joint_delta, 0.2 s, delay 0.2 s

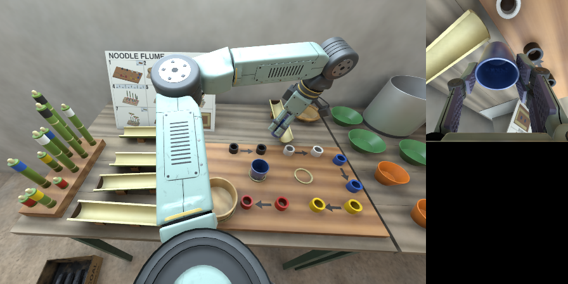R joints -8 109 86 97 81 102 46, 645 -304 113, 18 17 -97, -70 71 -1, 53. Torso joints 591. Base. Head -8 48. Camera 234 -11 518, 66 -9 -74, -14 -99 0

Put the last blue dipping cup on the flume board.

R549517479602443503343494 B500500500
